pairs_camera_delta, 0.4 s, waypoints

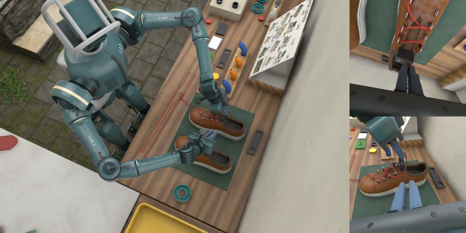R 169 78 1305, 58 -36 73, 81 34 -48, 8. L 238 -22 1371, 46 49 74, 27 -87 41, 4. Base. Camera 1392, -2 -43 -90

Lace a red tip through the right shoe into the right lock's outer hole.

R: position x=-1 y=-1 z=+0 grip=+1 | L: position x=+0 y=-1 z=-2 rotation rx=+0.0 ry=-0.2 rz=+0.1 grip=-4 | base forward=+0 left=+0 turn_left=+0.0
